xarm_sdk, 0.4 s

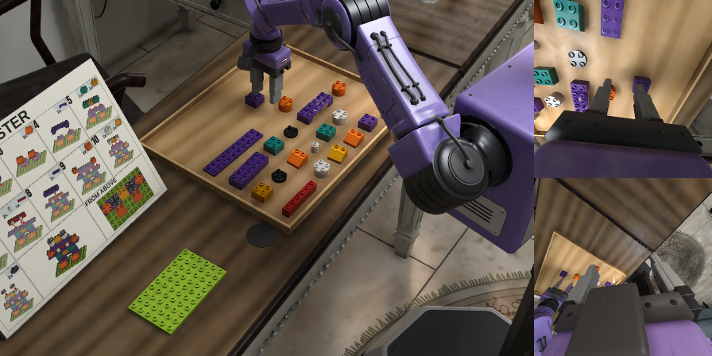R 592 -303 303, 0 0 -100, -52 -85 0, 94. L 608 104 60, 0 0 -100, 99 11 0, 41. Camera -312 977 1069, 51 -49 -71, -69 -73 0
right.set_servo_cartesian([592.2, -303.1, 302.7, 179.9, 0.0, -31.5])
right.set_gripper_position(850)
left.set_servo_cartesian([608.3, 104.2, 60.1, -179.9, 0.0, 96.2])
left.set_gripper_position(368)

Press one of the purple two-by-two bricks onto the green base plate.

right.set_servo_cartesian([594.1, -302.6, 301.3, 179.8, 0.1, -31.5])
left.set_servo_cartesian([609.8, 104.8, 58.5, -179.7, 0.0, 96.2])
